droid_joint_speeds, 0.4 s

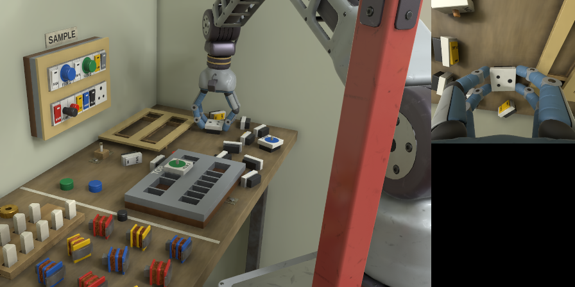R joints 9 60 65 0 54 -62, 1005 -107 806, 1 0 -100, 60 80 1, 42, tips 18 -29 147, 18 29 146, -18 29 147, -18 -29 147. Torso joints 381. Base. Camera -35 469 1265, 80 -45 -40, -47 -88 5

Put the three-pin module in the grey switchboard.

[0.00, -0.06, 0.00, 0.00, 0.06, 0.00, 0.82, 0.000, 0.062, -0.029, 0.000, -0.085, -0.046, 0.000, -0.084, -0.048, 0.000, 0.083, -0.046, 0.000, 0.000, 0.000, 0.000]
